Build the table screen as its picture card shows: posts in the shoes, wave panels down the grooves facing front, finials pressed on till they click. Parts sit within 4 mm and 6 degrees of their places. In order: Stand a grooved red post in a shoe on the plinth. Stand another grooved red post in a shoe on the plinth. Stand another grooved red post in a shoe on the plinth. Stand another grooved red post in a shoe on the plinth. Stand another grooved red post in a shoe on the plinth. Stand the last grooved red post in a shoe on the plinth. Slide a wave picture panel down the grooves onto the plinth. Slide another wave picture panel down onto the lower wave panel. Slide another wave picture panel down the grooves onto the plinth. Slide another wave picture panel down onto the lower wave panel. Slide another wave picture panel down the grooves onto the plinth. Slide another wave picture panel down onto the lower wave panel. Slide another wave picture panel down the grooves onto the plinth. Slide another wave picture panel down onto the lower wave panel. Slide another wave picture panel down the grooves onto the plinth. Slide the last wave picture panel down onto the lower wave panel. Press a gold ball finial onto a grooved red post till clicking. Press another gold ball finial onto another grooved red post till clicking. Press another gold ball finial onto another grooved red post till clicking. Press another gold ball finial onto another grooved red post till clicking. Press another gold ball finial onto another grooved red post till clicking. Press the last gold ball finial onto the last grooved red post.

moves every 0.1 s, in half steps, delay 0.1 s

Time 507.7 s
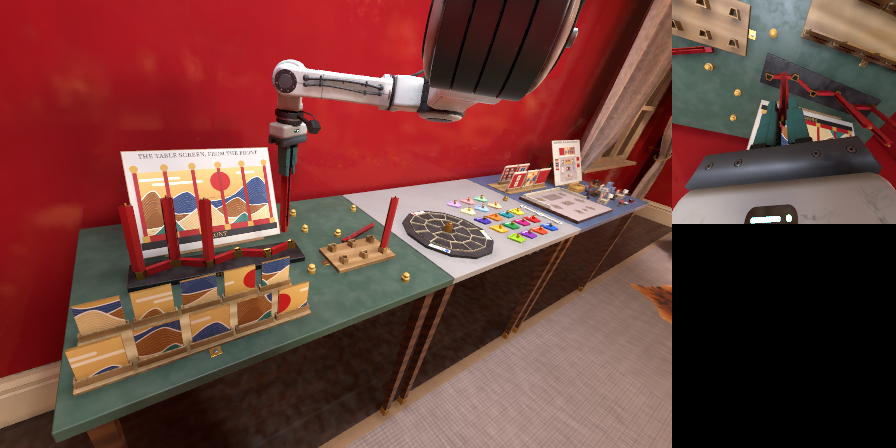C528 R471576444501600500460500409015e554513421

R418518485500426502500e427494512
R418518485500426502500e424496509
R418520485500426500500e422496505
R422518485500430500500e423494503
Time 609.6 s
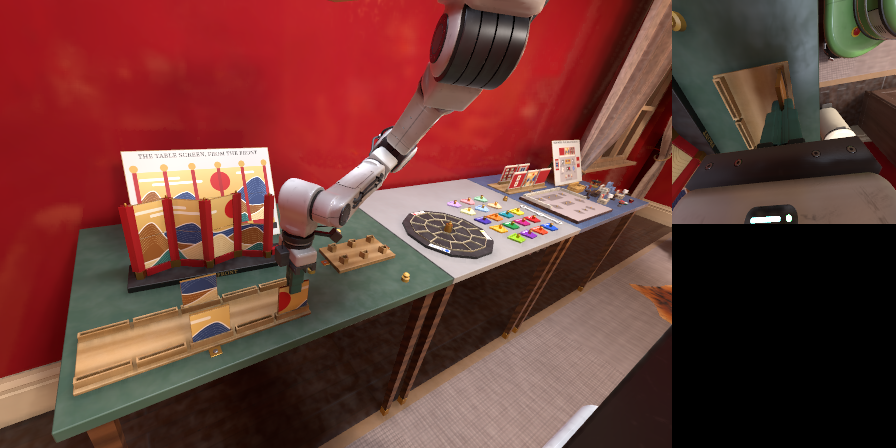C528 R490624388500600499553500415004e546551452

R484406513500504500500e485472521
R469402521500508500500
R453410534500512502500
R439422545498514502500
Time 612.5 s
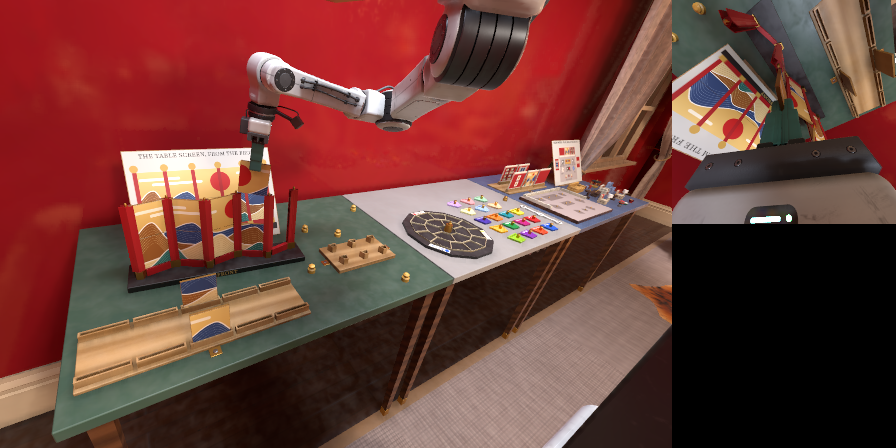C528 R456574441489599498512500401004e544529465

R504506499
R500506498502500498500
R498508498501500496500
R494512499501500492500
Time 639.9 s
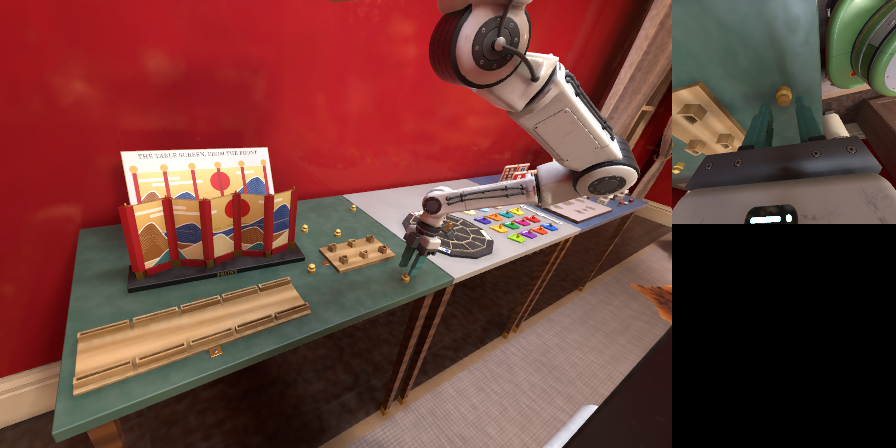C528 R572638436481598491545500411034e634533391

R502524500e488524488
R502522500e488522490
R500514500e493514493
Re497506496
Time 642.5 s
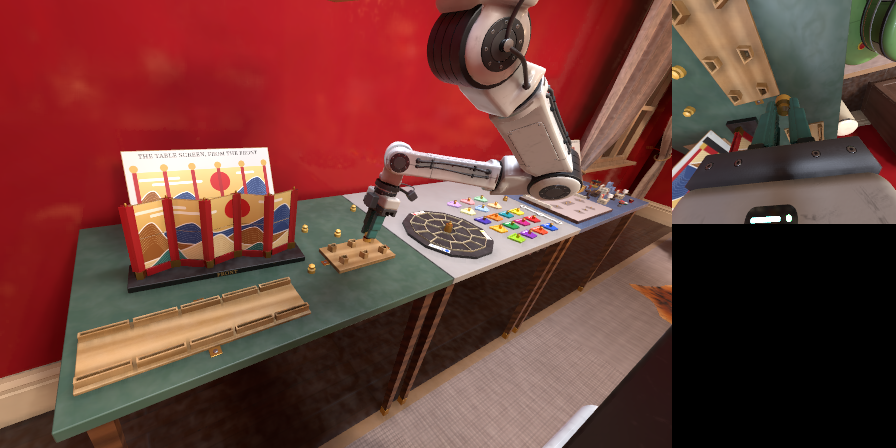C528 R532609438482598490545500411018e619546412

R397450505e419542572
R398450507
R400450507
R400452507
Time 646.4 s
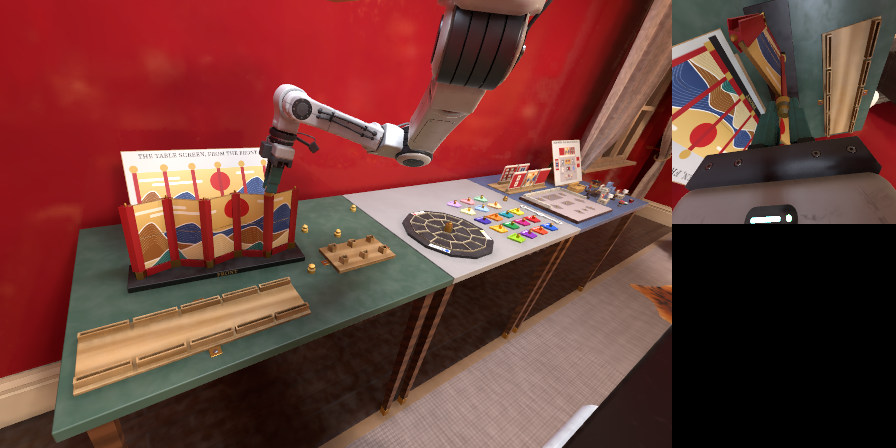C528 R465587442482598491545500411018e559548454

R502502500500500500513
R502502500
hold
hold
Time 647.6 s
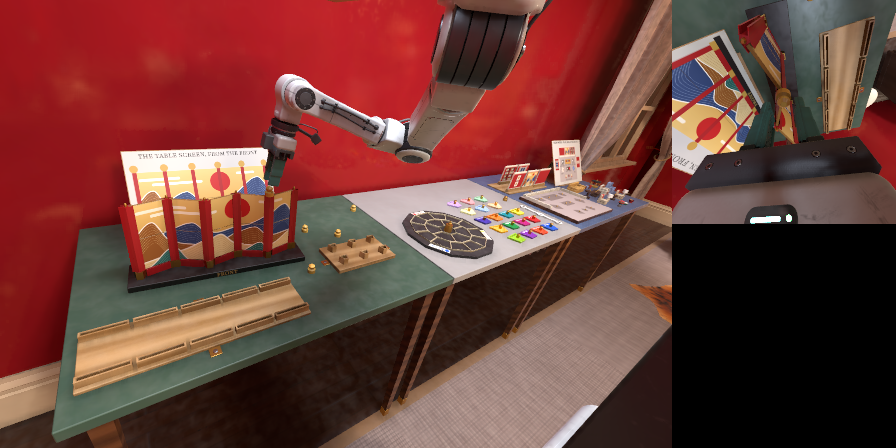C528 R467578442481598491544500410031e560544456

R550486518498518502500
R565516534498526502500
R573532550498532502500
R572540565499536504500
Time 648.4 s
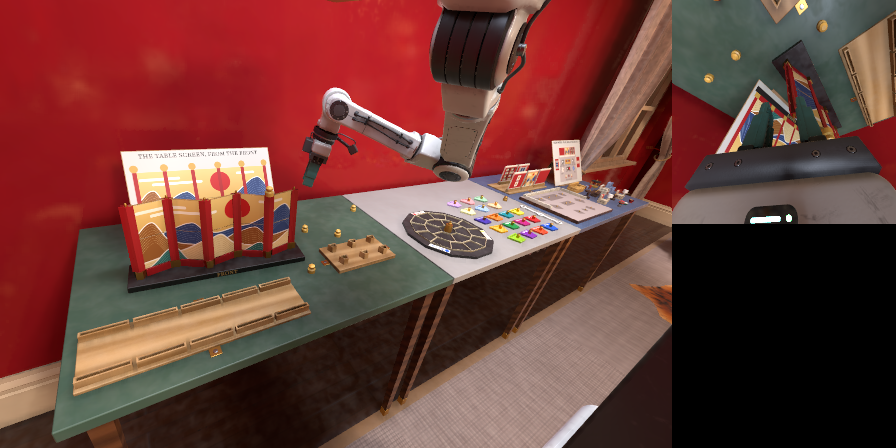C528 R492589466474597500501500400034e587552442

R548544589501534504500
R548542589501534504500
R548542589501534504500
R547540587503534504500
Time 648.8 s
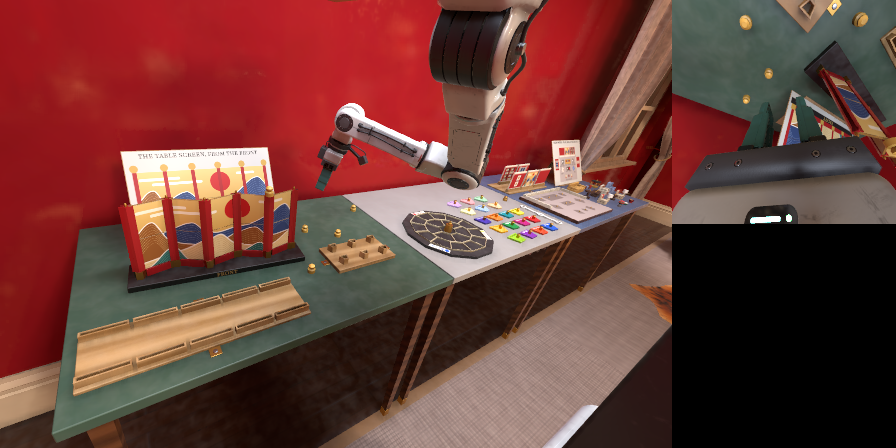C528 R502598485472596506476500403034e590554436

R548540589503534504500e501506494
R548542589503534504500e498502500
R548542589503536504500
R546540590503536504500
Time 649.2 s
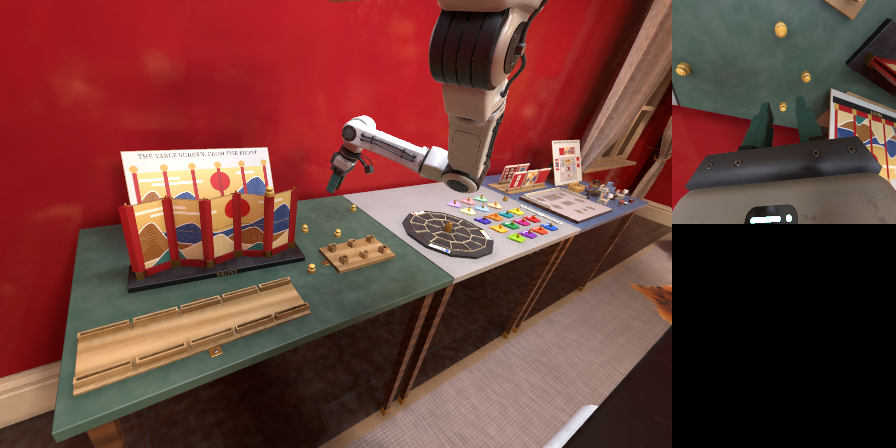C528 R512607504472595514452500412034e590555436

R548540589503534504500
R548542589505534503500
R548540589504534501500
R548540589504534501500e472486529
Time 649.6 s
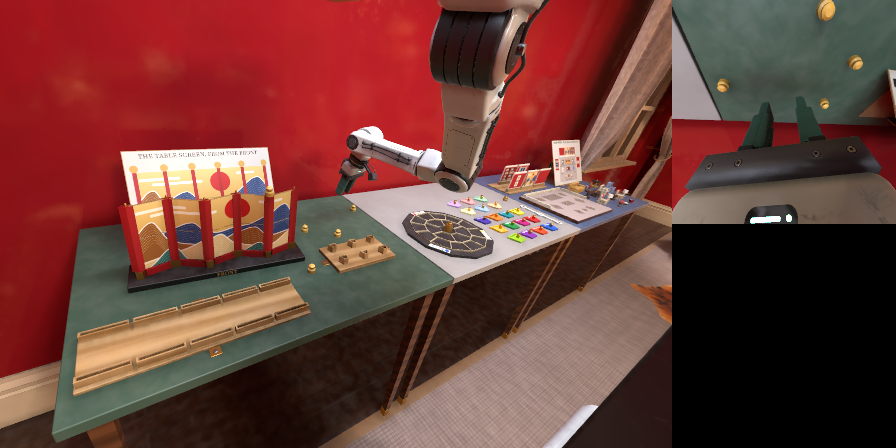C528 R523616523475594522432500427034e585556439

R548540591505534503500e469482534
R548540589505536503500e460482537
R545542588504534501500
R537550573504528501500
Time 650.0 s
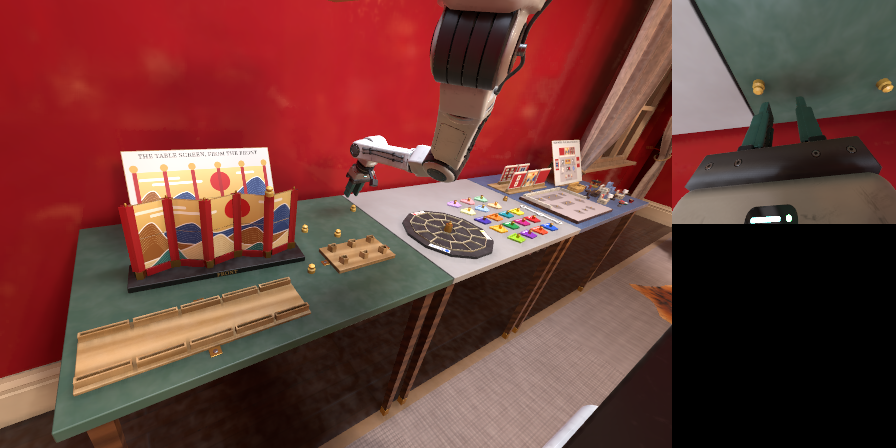C528 R533626542480593530416500446034e576551447

R527558552504520501500
R515550530502512500500
R504536511502504500500
R496518503
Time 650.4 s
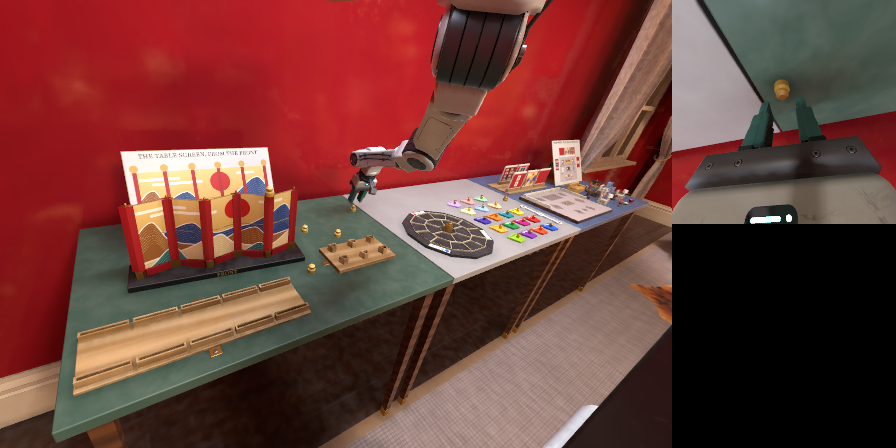C528 R538636549483593533411500455034e564549452

hold
hold
hold
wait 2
R502510498
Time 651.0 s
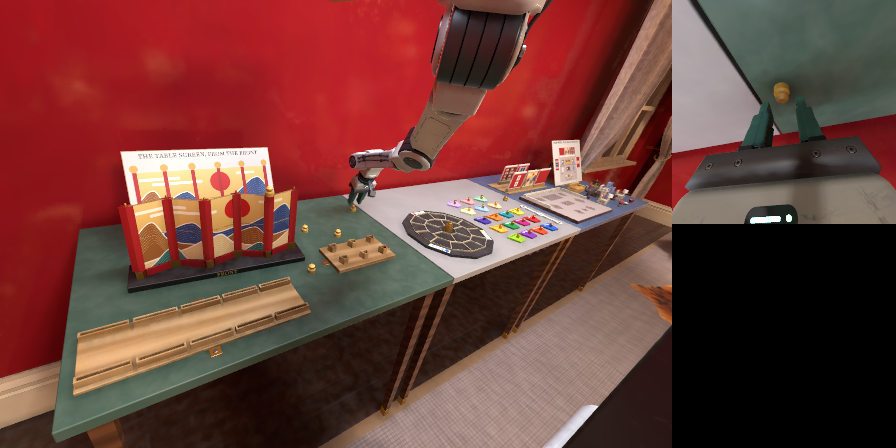C528 R537637549483593533411500454034e563549452

R504520497500502500500
R502524498
R500522498
R500514498
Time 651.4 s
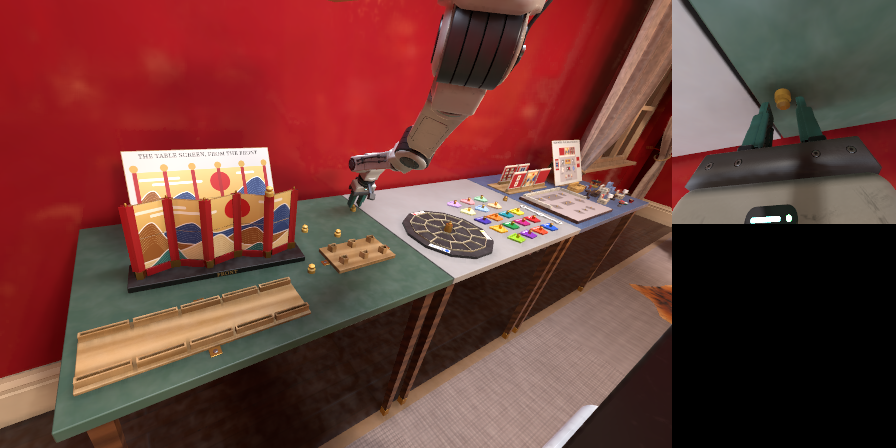C528 R538641549483593533411500455034e558549453

hold
hold
R500498500500500500466
hold
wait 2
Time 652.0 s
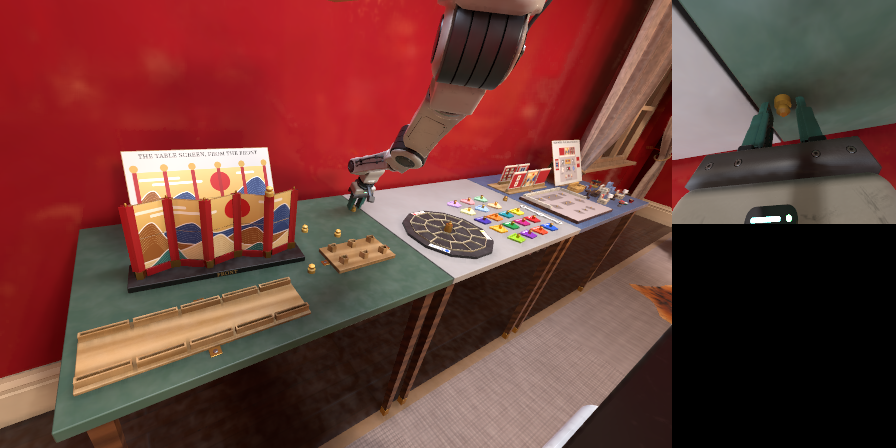C528 R538642549483593533411500455033e558548453

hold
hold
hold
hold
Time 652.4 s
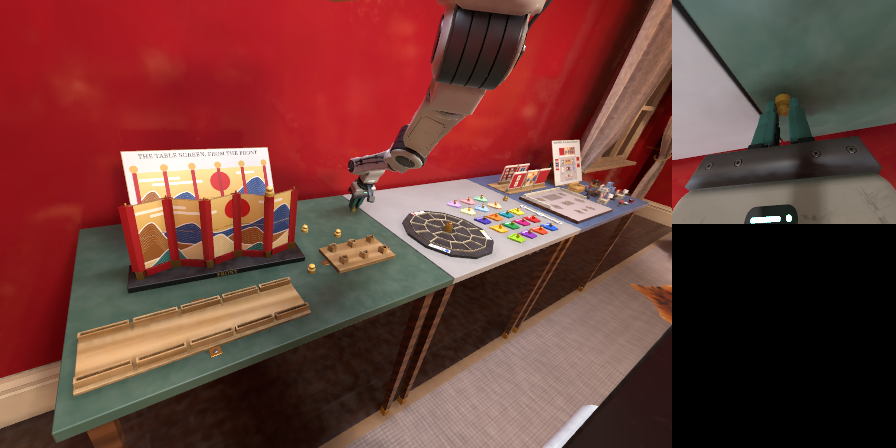C528 R538642549483593533411500455018e558548453

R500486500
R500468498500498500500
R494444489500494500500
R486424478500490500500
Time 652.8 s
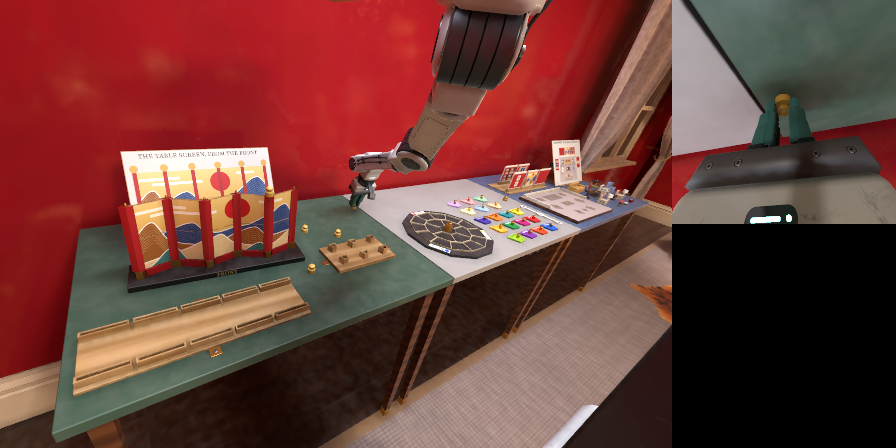C528 R537636548483593533411500454018e566550451

R473422458500480500500e566526460
R459434438498468500500
R451446427498462500500
R449452423498460500500
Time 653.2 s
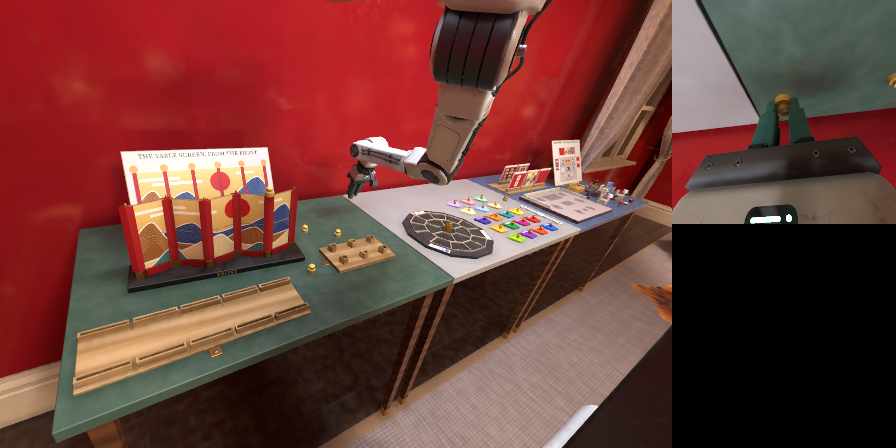C528 R529621537477593529422500437018e578556442

R448456422498460500500
R448456420498460500500e528508475
R448456422498460500500e527502481
R448456422498460500500e522502486
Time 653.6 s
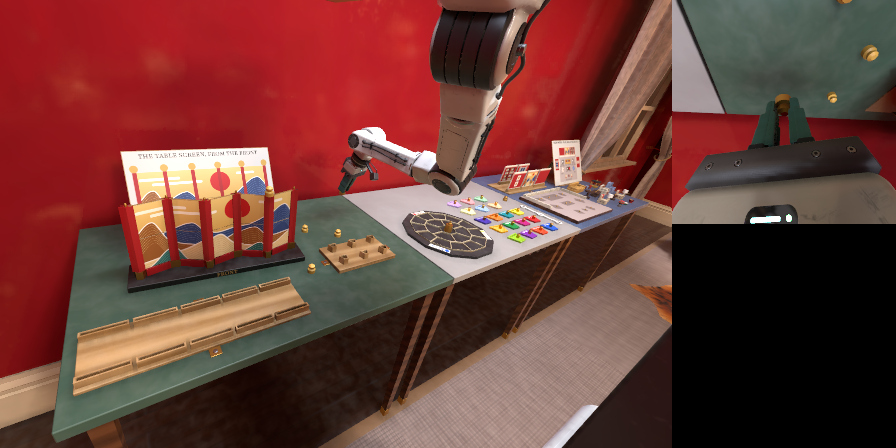C528 R519611520470593522443501418018e584558436

R448456422498460500500e516500489
R448456420498460500500e513496494
R448456422498460500500e510494500
R448458422498460500500e509492505
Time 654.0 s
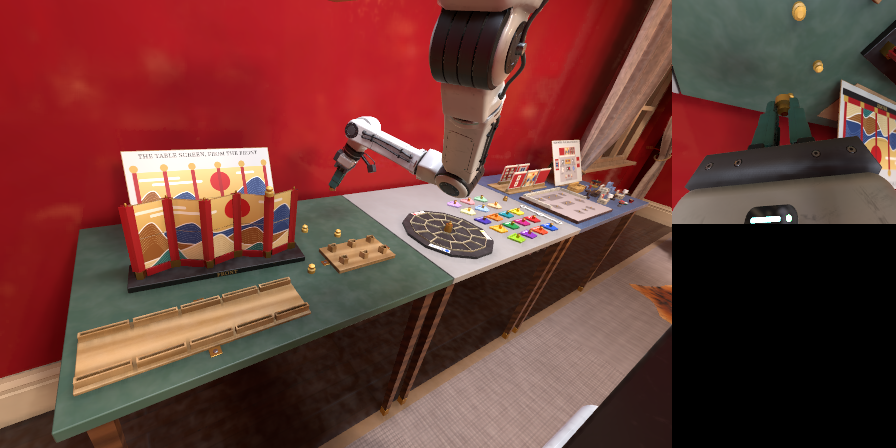C528 R508602504465593512468500405018e587558435

R450456421498460500500e506490509
R450456419498460500500e502488512
R450456419498460500500e497486517
R450456419500460500500e493484521
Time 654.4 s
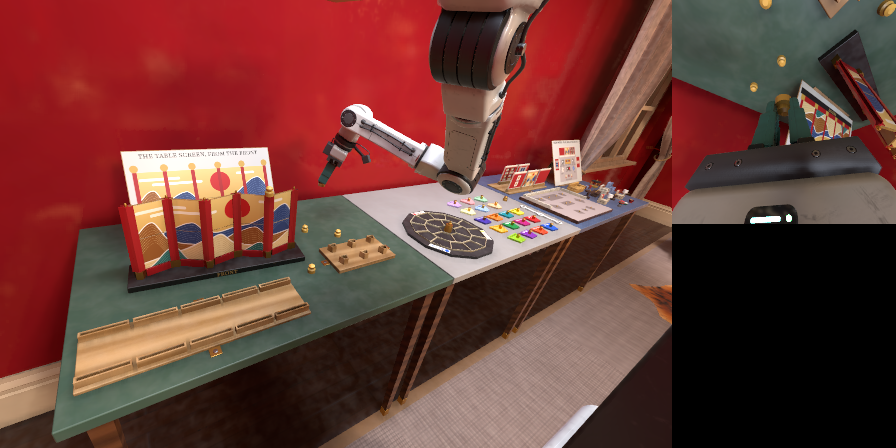C528 R498593487463593502496500400018e588556437

R450456421500460500500e495474531
R452456421498460500500e492468538
R452454423498462500500
R452456423498462500500
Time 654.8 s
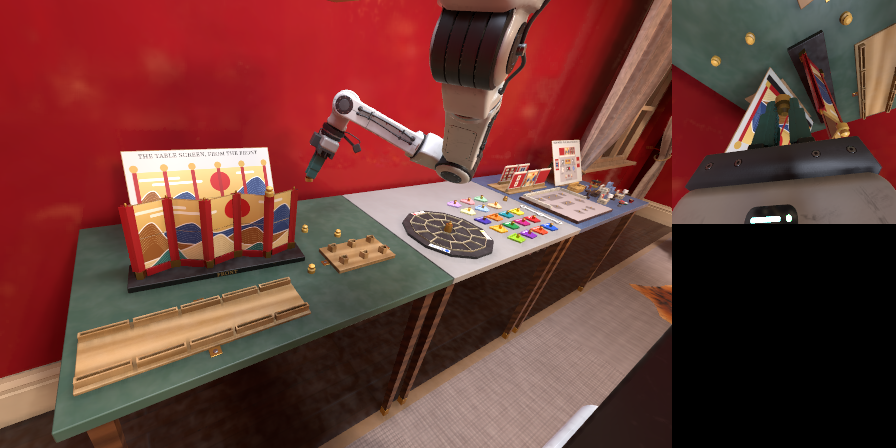C528 R487583471464593491524500403018e585550444

R458460432500466500500
R466468445500472500500
R480486463498482500500
R489502482498490500500
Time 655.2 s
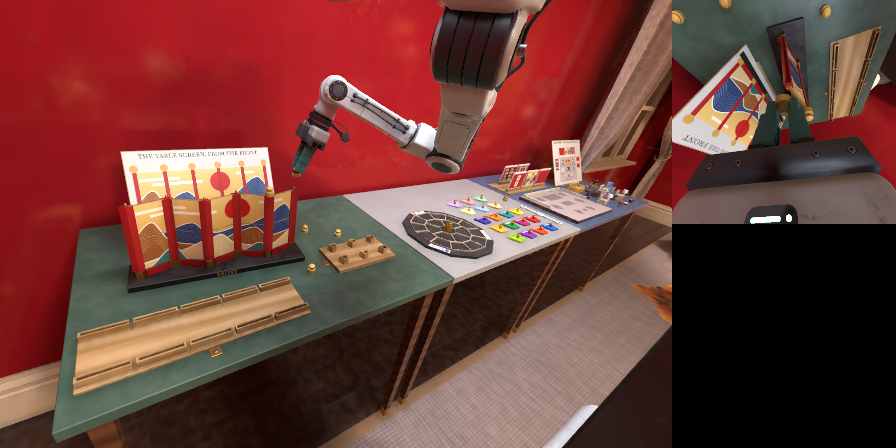C528 R480577459466593484544500410018e580547449

R497506494
hold
hold
R500500500
hold
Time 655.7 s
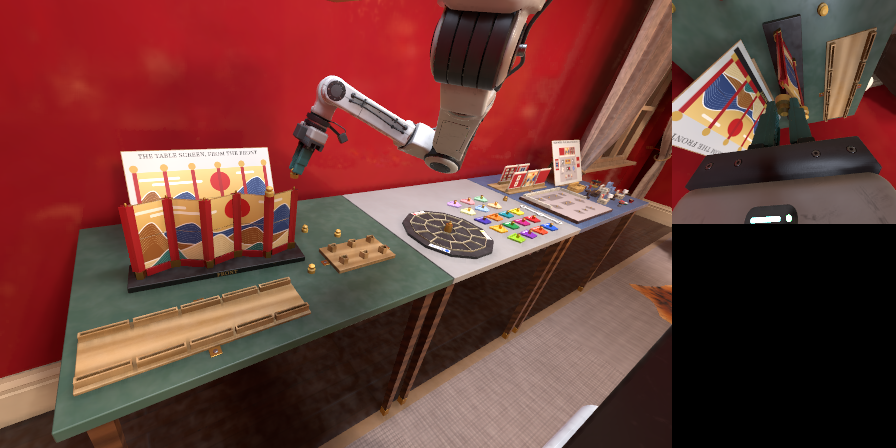C528 R480578458467593483545500411018e580548449

hold
R500512500
R502524500
R502528500502500500500
R502526500
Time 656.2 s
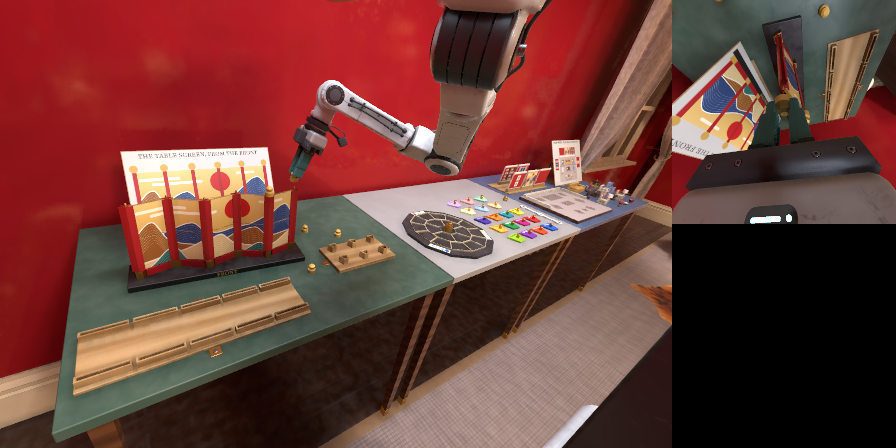C528 R480582458467593483545500411018e580550447

R502522500
R500518500
R500520500
R500522500
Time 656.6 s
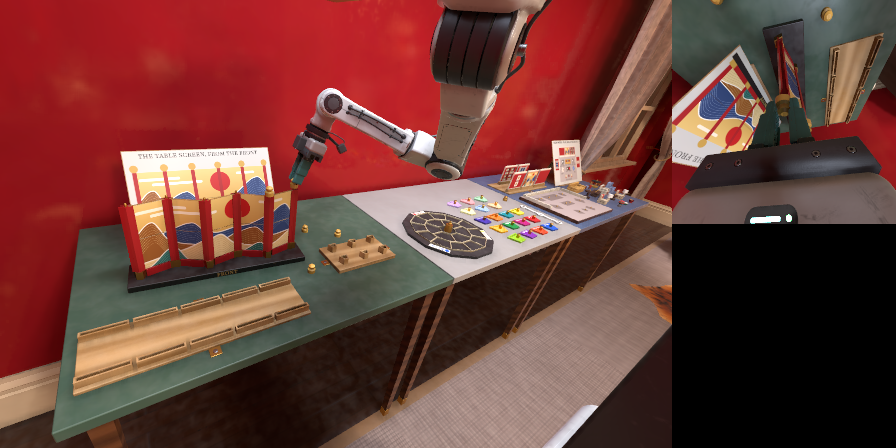C528 R480587458467593484545500411018e580552445

R500520500
R502524498
R502522498
hold
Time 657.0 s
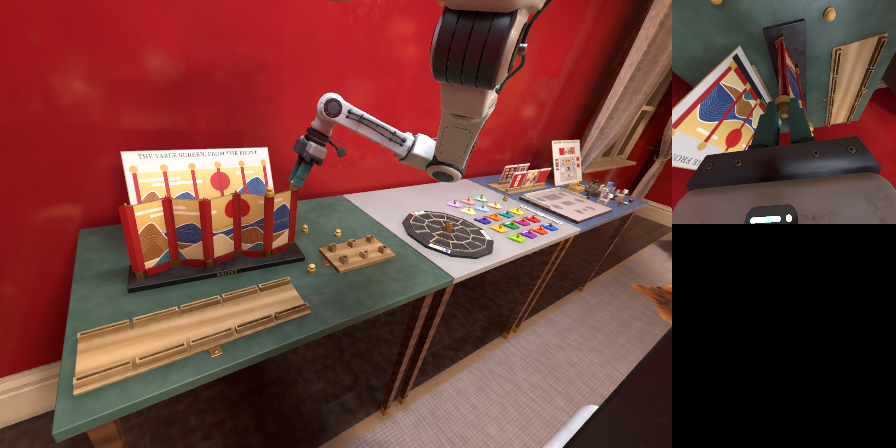C528 R480588458465592484545501411018e581552444

hold
R497508496
R497498496
R497496496
hold
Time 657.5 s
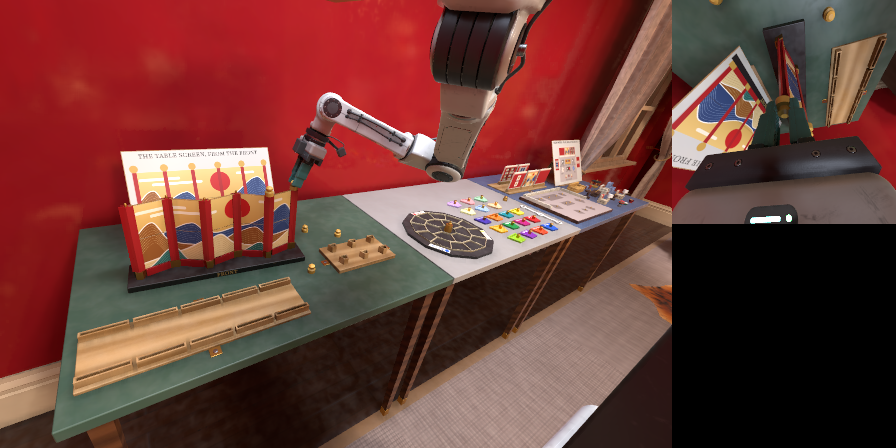C528 R480588458467593484545501411018e580552445

hold
hold
hold
R500496500
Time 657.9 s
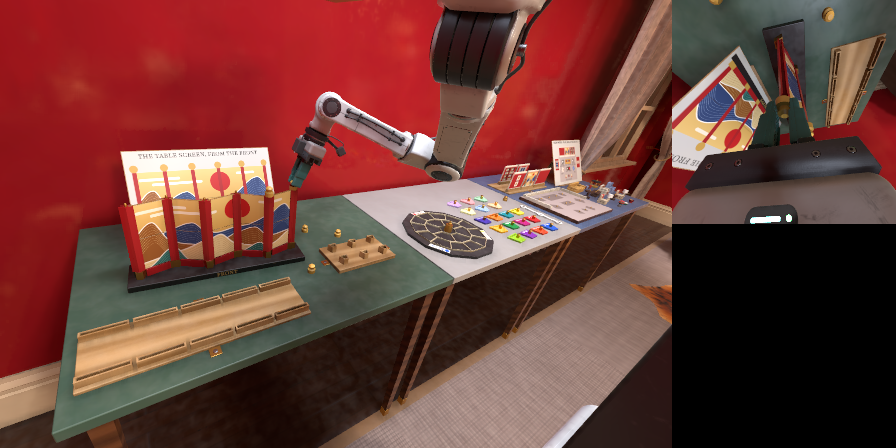C528 R480587458467593484545501411018e580552445

R500494500
hold
hold
hold
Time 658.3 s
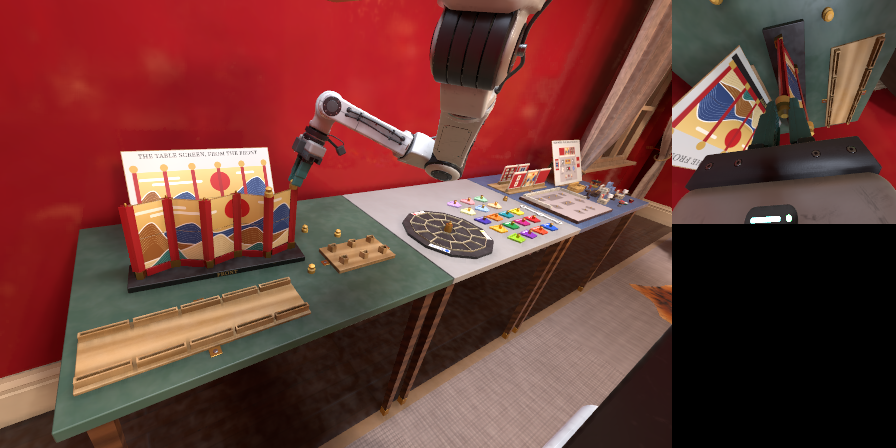C528 R480587458467593484545501411018e580552445

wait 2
R502504500
R502506502500500500513
R502506500
R502502500
hold
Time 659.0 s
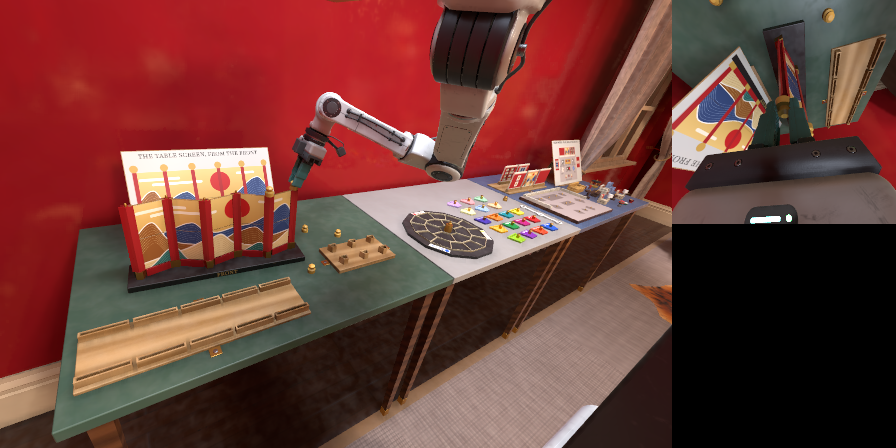C528 R480588458467593484545501411018e580552444

R500500500
hold
R500496500
R500484500
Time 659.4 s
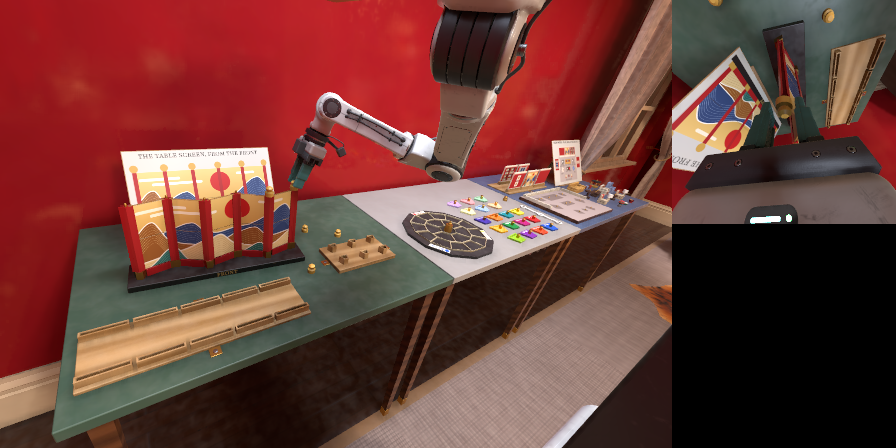C528 R480588458467593484545501411031e580552444

R500468500e501482516
R505446503
R512436508500500498503
R523460518503500493500
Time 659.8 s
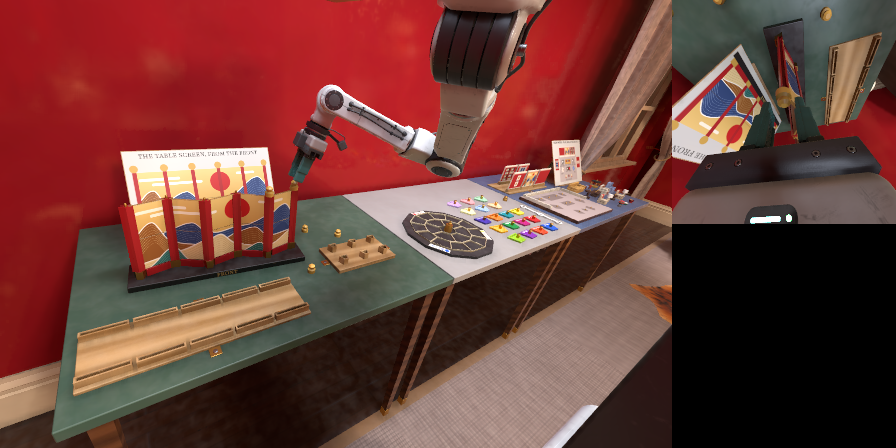C528 R481579459467593484545501411031e581547449

R534500531505500491500
R545542539504500489500
R550572544506500487500
R552586546508500487500
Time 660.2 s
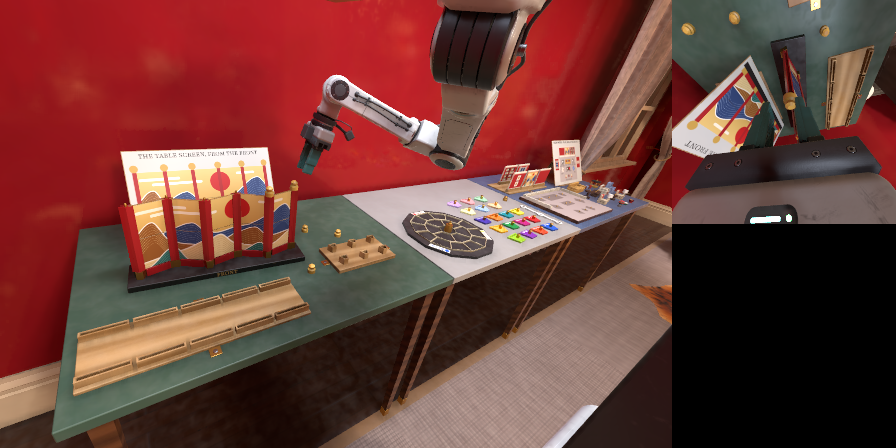C528 R489582466474596487545500411034e585546448

R554590546508500487500
R554590546506500487500e518506485
R554590546506500487500e512504490
R554588546508500487500e509506490
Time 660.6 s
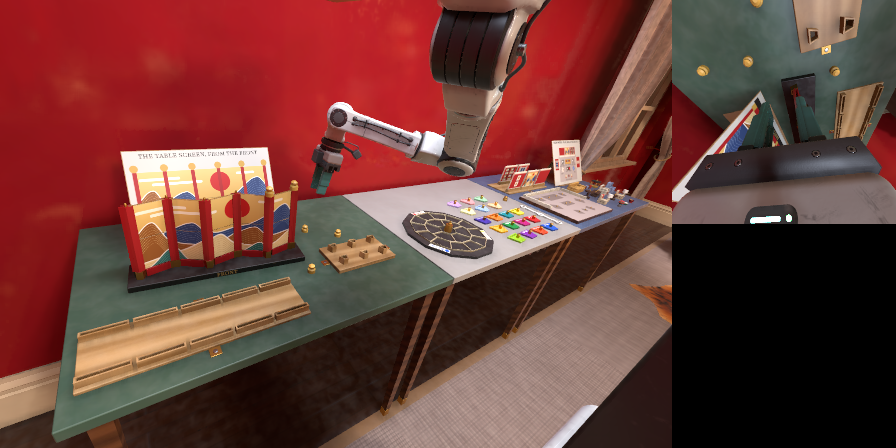C528 R500601475483598491545500411034e588548444

R554588546508500487500e503510491
R554588546508500487500e497510492
R552588546508500487500e493510495
R550586542508500487500e488510498
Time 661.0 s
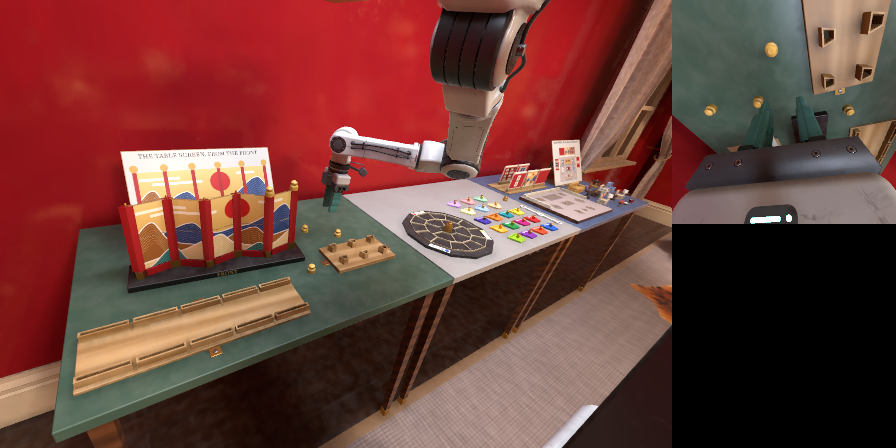C528 R512621485493600496545500411034e588550443

R545580537506500489500e484510499
R528560524505500493500
R512540510
R500520502
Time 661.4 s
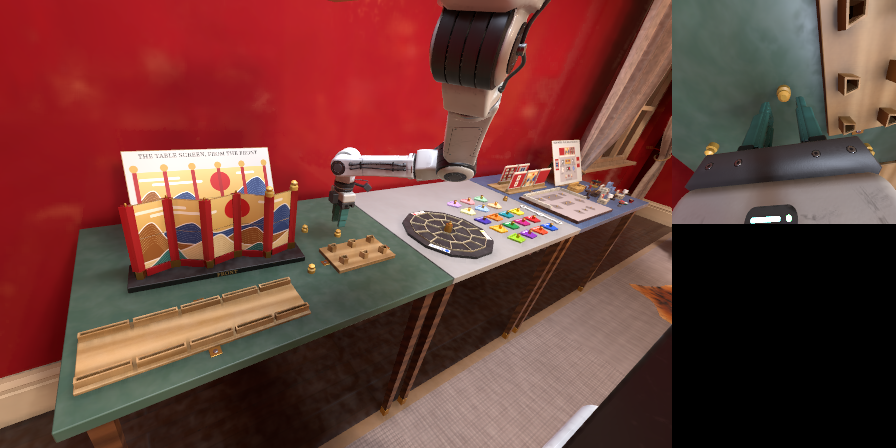C528 R519636492500600499546499411034e585552442

R500506502
hold
hold
hold
R502508498
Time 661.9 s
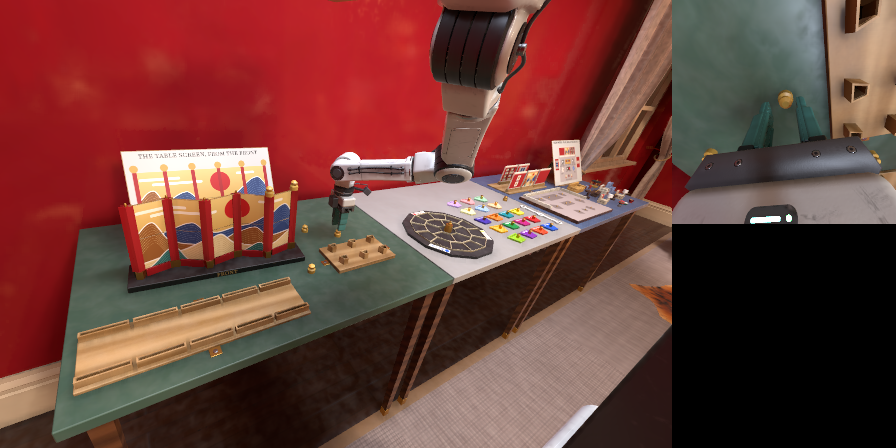C528 R519638492500600500546500411034e584552442

R504518497
R504524497500502500500
R502522498
R500514498
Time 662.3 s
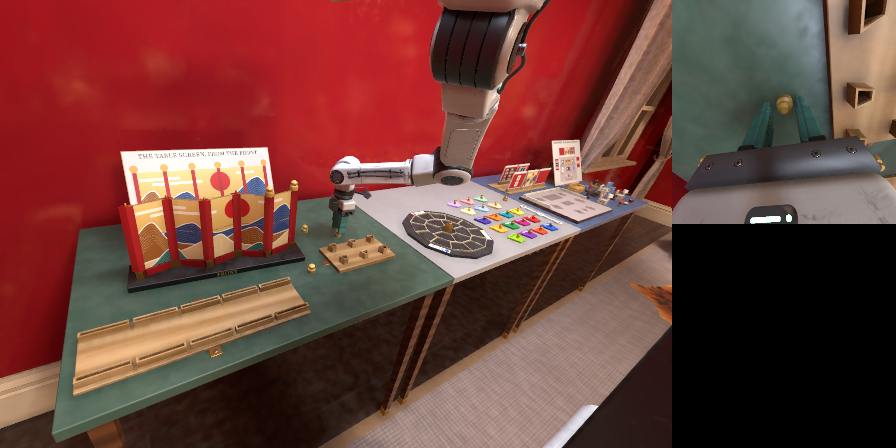C528 R520642491500600500545500411034e583554441

hold
hold
R500500500502500500466
hold
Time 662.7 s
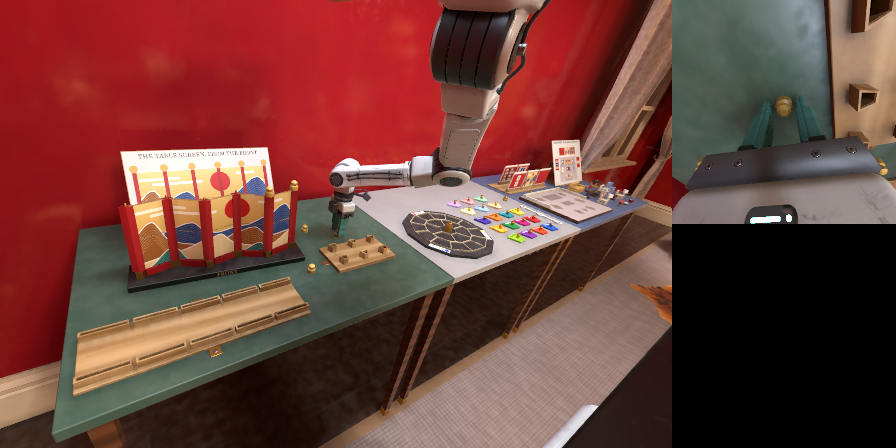C528 R520643491500600500545500411034e583554441

hold
hold
hold
hold
